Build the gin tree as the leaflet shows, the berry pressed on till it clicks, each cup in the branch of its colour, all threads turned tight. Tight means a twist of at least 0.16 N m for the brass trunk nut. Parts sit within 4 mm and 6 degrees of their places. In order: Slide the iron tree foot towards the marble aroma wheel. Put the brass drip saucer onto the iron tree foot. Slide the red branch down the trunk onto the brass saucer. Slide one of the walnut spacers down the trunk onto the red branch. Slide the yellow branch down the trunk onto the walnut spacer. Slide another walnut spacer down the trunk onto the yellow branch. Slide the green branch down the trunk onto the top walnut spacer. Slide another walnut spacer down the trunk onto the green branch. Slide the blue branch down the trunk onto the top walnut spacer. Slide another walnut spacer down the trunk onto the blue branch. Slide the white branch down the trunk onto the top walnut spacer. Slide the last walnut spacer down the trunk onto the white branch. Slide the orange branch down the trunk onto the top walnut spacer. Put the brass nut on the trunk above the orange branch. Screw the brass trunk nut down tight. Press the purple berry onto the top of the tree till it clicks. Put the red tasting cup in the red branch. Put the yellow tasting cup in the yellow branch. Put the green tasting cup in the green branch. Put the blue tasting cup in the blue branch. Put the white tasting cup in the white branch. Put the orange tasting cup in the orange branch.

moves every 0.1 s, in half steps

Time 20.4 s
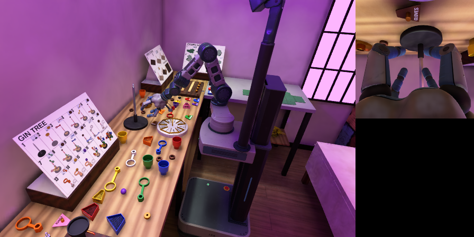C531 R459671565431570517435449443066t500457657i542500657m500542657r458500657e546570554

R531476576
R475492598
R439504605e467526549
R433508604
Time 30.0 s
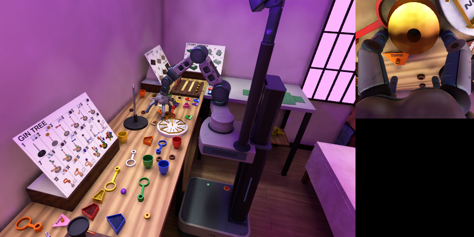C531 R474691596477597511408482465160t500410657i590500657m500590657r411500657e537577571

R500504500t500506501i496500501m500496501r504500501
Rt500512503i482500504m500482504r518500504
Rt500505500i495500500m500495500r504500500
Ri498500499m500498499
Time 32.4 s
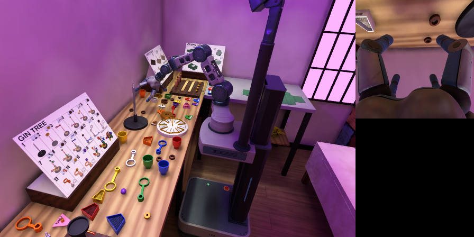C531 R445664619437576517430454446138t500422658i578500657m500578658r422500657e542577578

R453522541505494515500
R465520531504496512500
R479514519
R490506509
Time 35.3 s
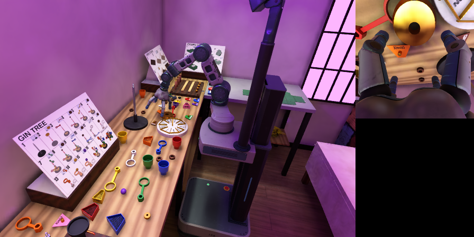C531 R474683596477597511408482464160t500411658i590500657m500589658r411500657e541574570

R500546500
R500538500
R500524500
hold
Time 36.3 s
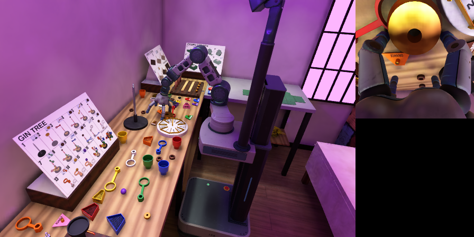C531 R474692596477597511408482464149t500417658i585500658m500584658r416500658e537577571

Rt500510500i489500500m500489500r511500500
Rt500502500i495500501m500496501r505500501
Rt500511502i480500503m500481503r519500503
Rt500522502i464500502m500466501r535500501
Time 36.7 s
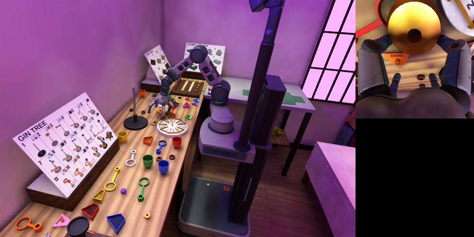C531 R474692596477597511408482464128t500423659i576500659m500570660r431500660e537577571

Rt500527501i458500499m500460498r540500498
Rt500528499i458500496m500470495r530500495
Rt500520499i471500497m500492497r506500498
Rt500502499i495500499m500513501r486500501
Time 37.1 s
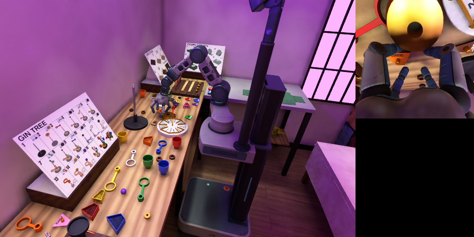C531 R474692596477597511408482464073t500447658i541500657m500539657r462500657e537577571

Rt500490499i520500500m500525501r474500501
Rt500476498i532500500m500533500r467500500
Rt500474497i527500499m500527499r473500499
Rt500477497i519500499
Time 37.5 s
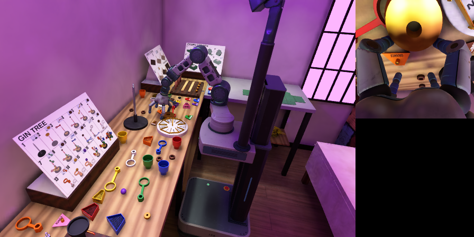C531 R474692596477597511408482464132t500421656i572500658m500572658r428500658e537577571

Rt500489498
R500498500t500499501i507500500m500507500r493500500
R500488500t500494502i515500500m500515500r485500500
R500476500r486500500
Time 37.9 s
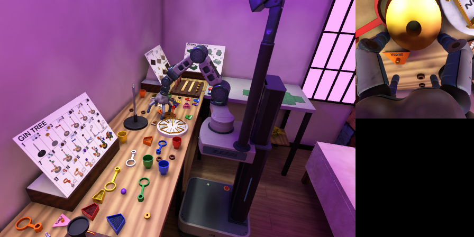C531 R474691596477597511408482464148t500414656i581500658m500581658r419500658e537576571

R500458500498500499500t500495501
R503444497496498498500
R515444478485490494500
R530452458472482489500
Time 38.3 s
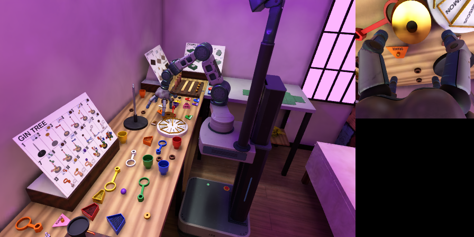C531 R476679592479598503410482461160t500409657i591500657m500591658r409500658e543572570

R542468446462474487500
R547482439458470487500
R548494436455470488500
R547502439456472491500
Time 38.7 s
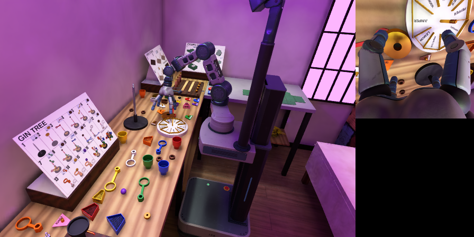C531 R485675580489596476416478450160t500409657i591500657m500591658r409500658e546572574

R531516461470480494500
R513526484484490496500
R502520494
R501508498
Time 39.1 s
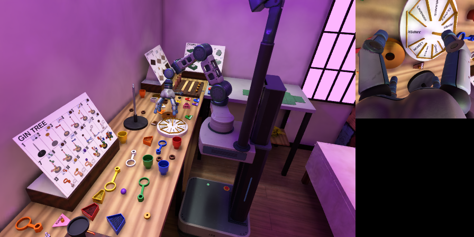C531 R489679575495592462420473446160t500409657i591500657m500591658r409500658e543575579

hold
hold
hold
R500512500
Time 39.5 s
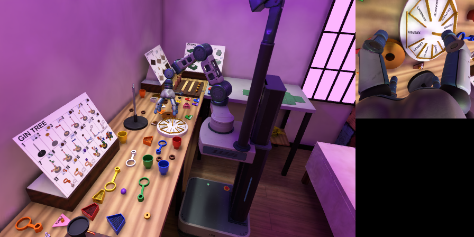C531 R489679574495592462420473446160t500409657i591500657m500591658r409500658e543575579

R503526499
R503538499e494518508
R503542499
R503534499
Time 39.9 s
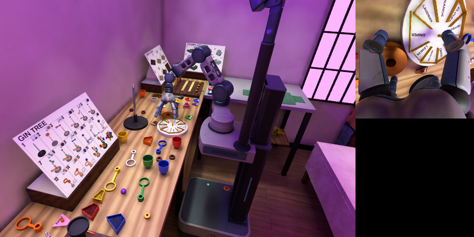C531 R490687574495592461420473446160t500409657i591500657m500591658r409500658e541579580

R498522499
hold
R500502500
hold
hold
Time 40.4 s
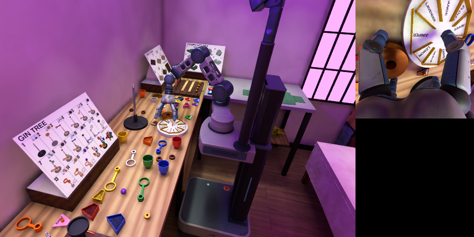C531 R490689574495592462420473446160t500409657i591500657m500591658r409500658e540580581

Rt500505500i490500500m500490500r510500500
hold
Rt500505500i496500500m500496500r504500500
Rt500505500i497500500m500497500r503500500
Rt500505500
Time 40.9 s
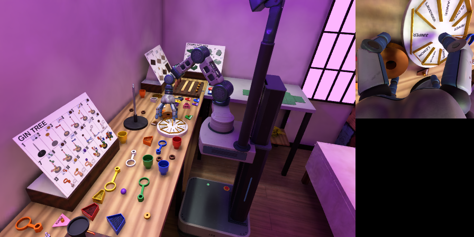C531 R490689574495592462420473446147t500416658i583500658m500583658r417500658e540580581

Rt500506502i489500502m500490502r511500502
Rt500515503i474500503m500475503r525500503
Rt500516503i472500502m500473502r528500502
R500500500499500502500t500512502i484500501m500484501r520500502
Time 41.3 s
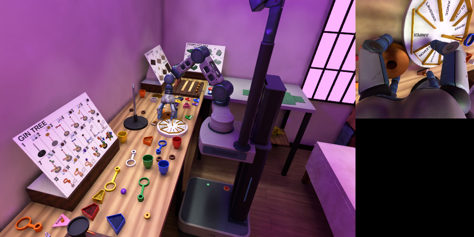C531 R490689575495592462420473446120t500420659i559500661m500559661r423500659e540580581

R501500498t500510501i497500499m500497499r517500501
Rt500506501i508500499m500508499r511500501
Rt500504500i512500499m500512499r507500500
Rt500502500i513500499m500513499r504500500
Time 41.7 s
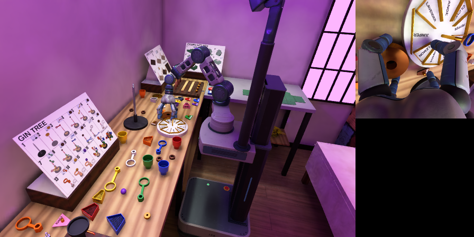C531 R490689574494592462420472446127t500419658i565500660m500566660r422500658e540580581

R501498498t500501500i512500499m500512499r502500500
R500490500t500500501i509500499m500509499r501499500
R500482500t500500501i507500499m500507499
R500470500r501499500
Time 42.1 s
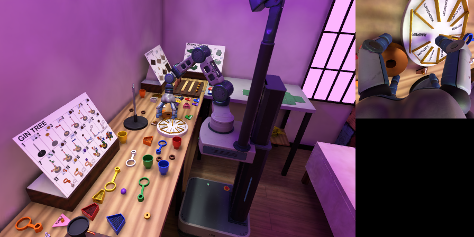C531 R490687574494592461420472446138t500419658i575500659m500576659r421500658e541579581

R500460500t500502500i501500500m500499500r504500501
R500454500t500506501i493500501m500493501r509500502
R500454500498500499500t500500499i504500499m500504499r497500500
R499448502494504500500
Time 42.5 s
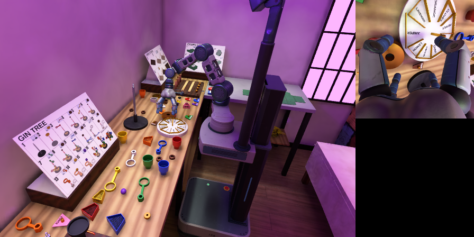C531 R490677574494592461420472447135t500421659i576500659m500576659r424500659e545575579

R495442507488510502500
R487442516485518505500
R479448526484526507500
R464464539486532507500
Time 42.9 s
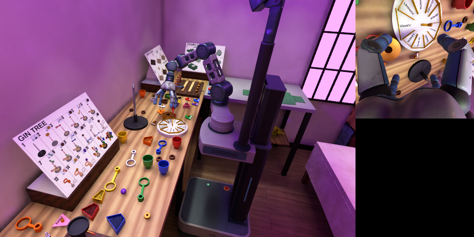C531 R486665578484587454414465463142t500419658i580500658m500581658r419500658e548573581

R452482549490536509500
R447492554492538510500
R446494553494538510500
R447496554492540510500
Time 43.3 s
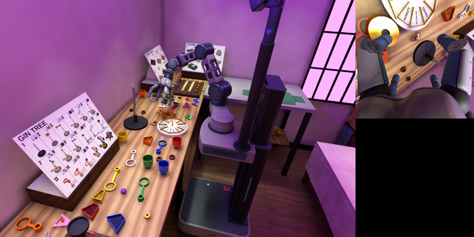C531 R475663589466583456410458489143t500419658i580500657m500581658r419500658e546576586

R447496554491538511500
R447496556489538511500
R447496556486538512500
R446496553486536512500
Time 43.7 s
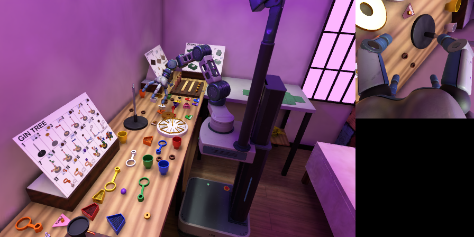C531 R463662601449576461414452518143t500419658i580500658m500581658r419500658e543580592

R447498554486536514500
R446502553486536512500
R446508553489534511500
R448516548494532508500e486522512
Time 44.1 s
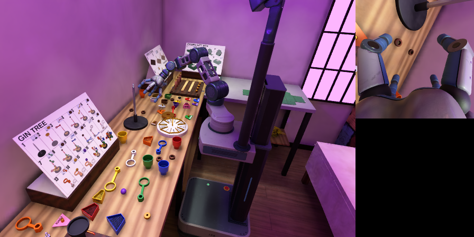C531 R451663613435569468426449543143t500419658i580500657m500581658r419500658e539585597

R454522544497532507500
R458522539497532507500
R459522535500528506500
R470518526500520504500
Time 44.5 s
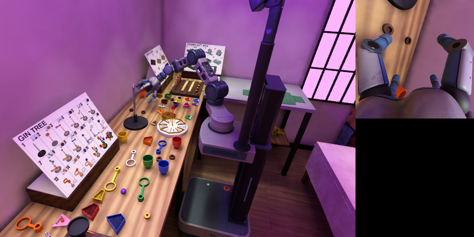C531 R442667621427565481438447558143t500419658i580500657m500581658r419500658e536588598

R482510518501514503500
R490504509
hold
hold
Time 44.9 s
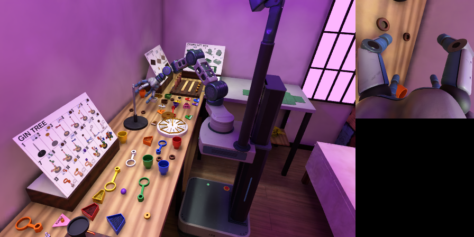C531 R440668623425565485441446560143t500419658i580500657m500581658r419500658e534589598

hold
R511500489503494497500t500493500i507500500m500507500r493500500
R525500476509486493500t500492500i508500500m500508500r492500500
R544500457517476485500
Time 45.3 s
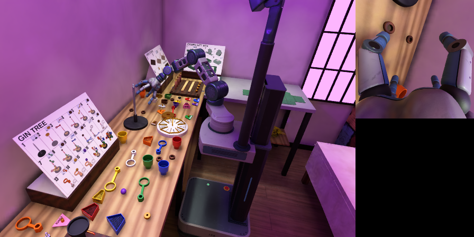C531 R442668621427567484437446556154t500413658i586500658m500586658r414500658e535587597

R559500440524464479500t500498500
R570500431524456478500
R576502427523452477500
R576502425519448475500
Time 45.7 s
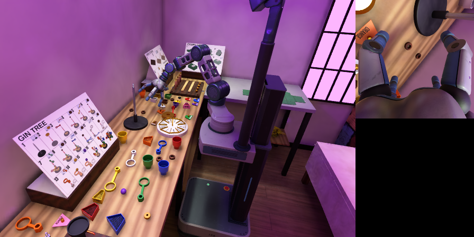C531 R459669605447581476416450521159t500411658i589500657m500589658r411500658e541579589

R574502425516446476500
R574502425514446478500
R574502425511444479500
R574502425506442481500
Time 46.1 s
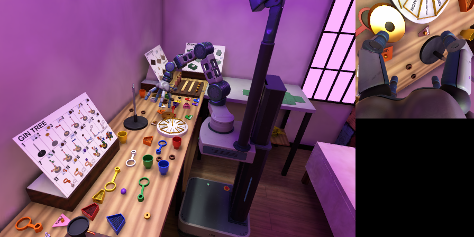C531 R475669589470590468409463481159t500411658i589500657m500589658r411500658e545573581

R574506427503444482500
R566522434501450483500e502502486
R555538445499458487500
R533542468497474492500
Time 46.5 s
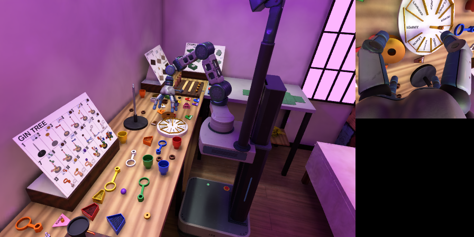C531 R488675576491592462417472451159t500411658i589500657m500589658r411500658e546573578

R512536488
R503522497
hold
hold
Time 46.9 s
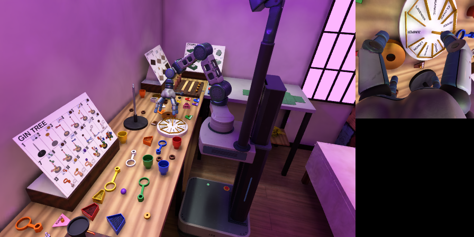C531 R489679575493592461418472450159t500411658i589500657m500589658r411500658e544574579

hold
hold
R497512501
R497524501
R499536502500498500500
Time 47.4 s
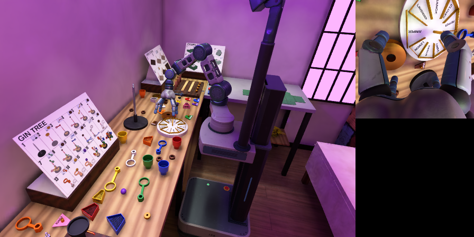C531 R489680575492592461418472450159t500411658i589500657m500589658r411500658e542575580

R500542500
R500536500
R500522500
R500510500
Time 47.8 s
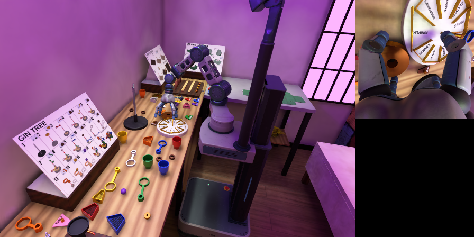C531 R489688575493592461419472449159t500411658i589500657m500589658r411500658e539578581

R500502500
hold
hold
hold
Rt500511500i488500500m500489500r511500500
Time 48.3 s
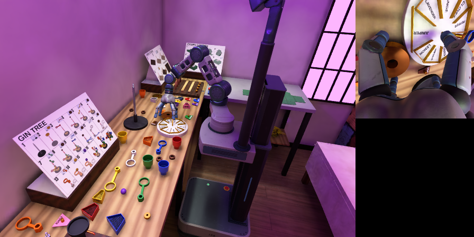C531 R489689575493592461419472449158t500412658i588500657m500589658r412500658e539578581

hold
Rt500511500i489500500m500489500r510500500
Rt500500501i499500500m500499500r500500501
Rt500509502i485500503m500485503r517500503
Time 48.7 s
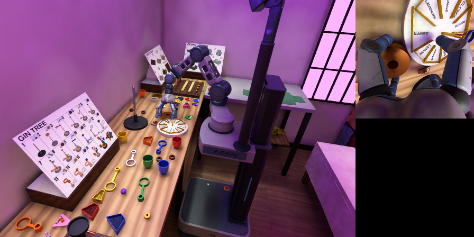C531 R489689575493592461418472449139t500420658i577500658m500578658r419500658e539578581

Rt500521503i469500502m500469503r535500503
Rt500528501i460500499m500460500r544500500
Ri469500498
R501500498500500500500t500528499i483500496m500483495r541500497
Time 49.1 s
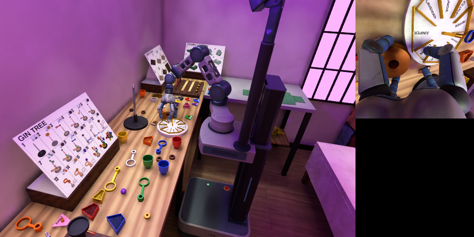C531 R489689576493592462418472449098t500423658i539500658m500540659r422500659e539578581

Rt500520500i504500500m500504499r531500500
Rt500513500i519500501m500518501r521500500
R499500497t500509501i525500502m500525502r515500501
Rt500506501i522500501m500523501r511500501
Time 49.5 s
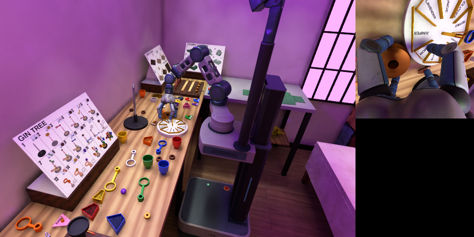C531 R489689576493592462418473449114t500423657i556500659m500556660r421500658e539578581

Rt500504501i517500500m500517500r508500501
Rt500503501i512500499m500513499r506501501
R500496500m500507499r507501501
R500486500t500508501i498500500m500498500r514501502
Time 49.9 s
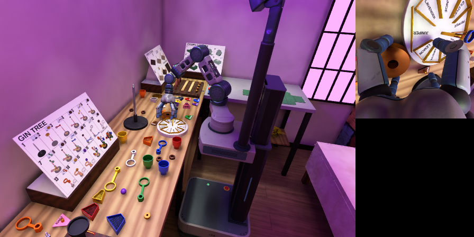C531 R489688575493592462418473449130t500422657i569500659m500571659r420500658e539578581

R500478500t500516501i484500500m500484500r525501502
R500476500t500523501i471500499m500471499r535501500
R501482498t500516501i480500499m500480499r525501500
Rt500510499i489500497m500488497r518500497
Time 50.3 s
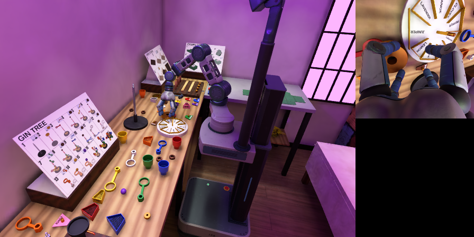C531 R489684575493592462419472449086t500442659i546500658m500547659r449500659e541576580

Rt500511498i492500497m500492497r512500496
Rt500493499i518500500m500517500r485500499
Rt500480499i530500500m500530500r471500500
Rt500479500i529500501
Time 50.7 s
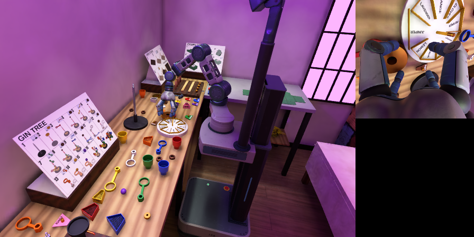C531 R489684575493592462418472449112t500433658i563500658m500564658r436500658e541576580

Rm500517499
hold
Rt500498500i504500500m500503500r497500500
R500502500t500487500i514500500m500513500r487500500
R498506499
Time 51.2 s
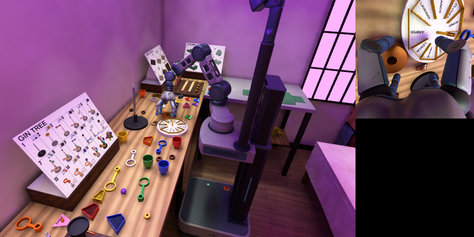C531 R489684575493592461418472449135t500423658i577500658m500577658r423500658e541576580

R498512499
R498516499
R498516499
R498516499
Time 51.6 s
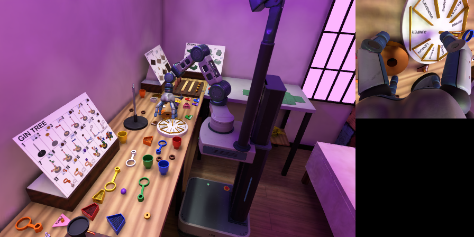C531 R489687575493592461418472449155t500413657i587500658m500587657r413500657e539577581

R500516500
R500514500
R500510500
hold
